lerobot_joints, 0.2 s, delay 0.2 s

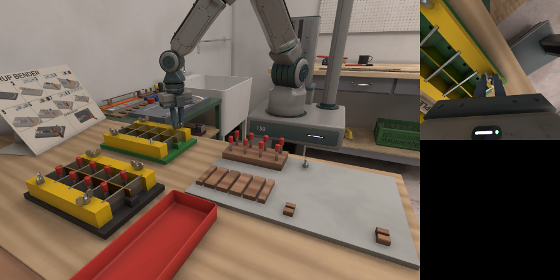R joints 18 32 -36 116 29 41 50, 361 -328 74, 0 0 -100, -85 53 0, 16. Torso joints 504. Base. Camera 1043 167 371, -81 -43 -40, -46 89 -3
{"j1.pos": 18.0, "j2.pos": 32.0, "j3.pos": -36.5, "j4.pos": 116.3, "j5.pos": 28.6, "j6.pos": 41.0, "j7.pos": 49.6, "grip.pos": 14, "t1.pos": 504.2, "forward.pos": 0.0, "left.pos": 0.0, "turn_left.pos": 0.0}

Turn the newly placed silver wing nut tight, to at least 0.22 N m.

{"j1.pos": 18.0, "j2.pos": 32.0, "j3.pos": -36.5, "j4.pos": 116.3, "j5.pos": 28.6, "j6.pos": 41.0, "j7.pos": 49.6, "grip.pos": 28, "t1.pos": 504.1, "forward.pos": 0.0, "left.pos": 0.0, "turn_left.pos": 0.0}
